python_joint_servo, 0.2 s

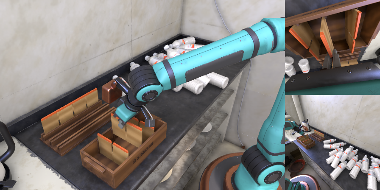R joints -36 -5 113 -23 57 59, 585 288 126, 41 -10 -90, 23 97 -1, 5. Camera 265 850 676, 33 -76 -55, -91 -41 1
arm.servo_j([-0.625, -0.085, 1.971, -0.400, 0.996, 1.031])
arm.gripper.move(0.005)

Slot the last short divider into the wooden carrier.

arm.servo_j([-0.625, -0.068, 2.023, -0.419, 0.932, 1.064])
arm.gripper.move(0.000)
